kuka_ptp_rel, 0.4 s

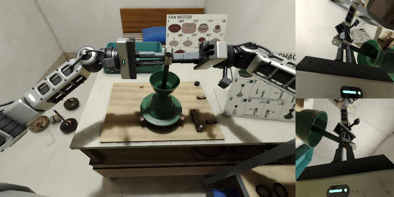R joints 70 42 -75 86 -16 58 141, 462 -25 314, -17 99 -2, -64 -10 76, 10. L joints 39 40 -38 107 -58 41 -137, 454 23 314, 17 -99 1, -19 -4 -98, 9. Torso joints 463. Base. Head 8 49. Camera 117 11 513, 65 10 -75, 15 -99 0

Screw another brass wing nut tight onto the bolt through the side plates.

R: PTP_REL {A1 -1.97, A2 -0.04, A3 3.09, A4 -0.30, A5 -2.38, A6 1.23, A7 -10.53}
R: GRIP(28.2)
L: PTP_REL {A1 2.00, A2 1.68, A3 -3.20, A4 0.06, A5 3.02, A6 -2.33, A7 15.90}
L: GRIP(0.0)
